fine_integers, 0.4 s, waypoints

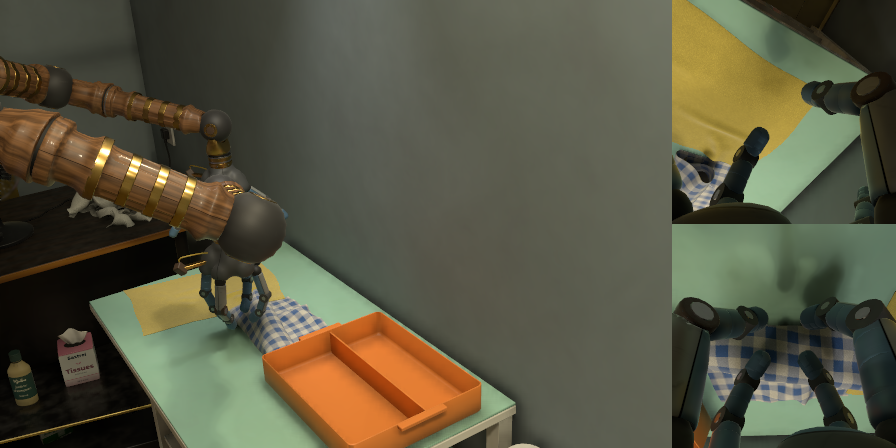R 541 -16 70, 1 0 -100, 73 68 0, 50, tips 0 -35 179, 35 0 179, 0 35 179, -34 0 179. L 680 334 110, 0 -1 -100, 29 96 -1, 53, tips 0 37 179, 146 0 157, 0 -36 179, -146 0 157. Base. Camera 31 -1411 900, 44 80 -40, 86 -51 -7
54118,-1552,6955,12562,28713,1,5011,0,-3474,17897,3516,-5,17905,22,3497,17884,-3439,-14,17862,68004,33443,10955,4680,31052,-92,5346,0,3665,17900,14566,-17,15733,37,-3640,17880,-14564,-1,15736,0,0,0

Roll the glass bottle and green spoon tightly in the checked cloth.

58326,-1612,6817,12595,28728,-28,4990,0,-3474,17902,3526,-12,17901,12,3446,17935,-3511,6,17926,68073,33452,10880,4683,31058,-99,5335,0,3603,17898,14543,-18,15753,37,-3655,17877,-14544,-1,15753,-8,-11,0
